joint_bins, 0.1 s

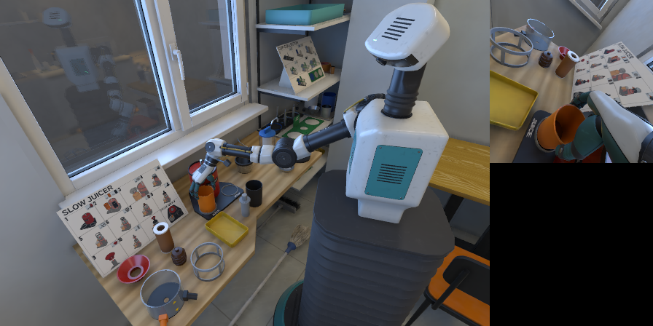R joints 53 -4 42 28 -72 -57, 647 -93 115, 0 1 -100, 55 83 1, 75, tips 16 2 124, 24 91 126, 6 92 125, -10 43 56, -22 42 51. Torso joints 399. Base. Camera 146 667 884, 30 -77 -57, -94 -33 -5

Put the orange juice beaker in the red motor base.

128 128 129 128 128 128 214 128 126 128 128 130 128 128 130 128 128 128 128 128 128 128 128 128 128 128
